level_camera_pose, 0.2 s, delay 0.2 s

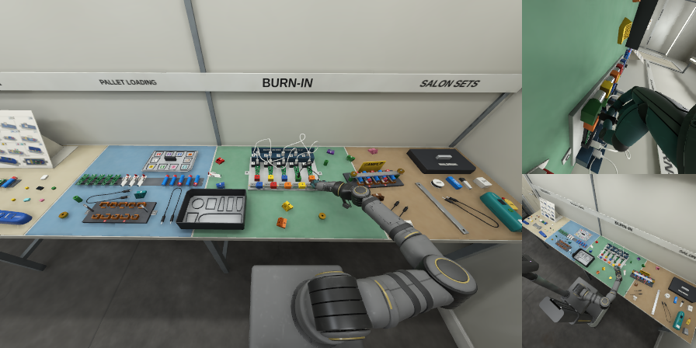R 273 653 541, -2 49 87, -100 -5 0, 0, tips 12 30 89, 15 48 92, 6 38 52. Base. Head 0 48. Camera 698, 0 74 67, 100 0 0
R568663385498549587400495500000t500500500i500500500m500500500 B500500500 E500500

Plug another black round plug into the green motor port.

R568667385498550587400495500000t507526480i507474477
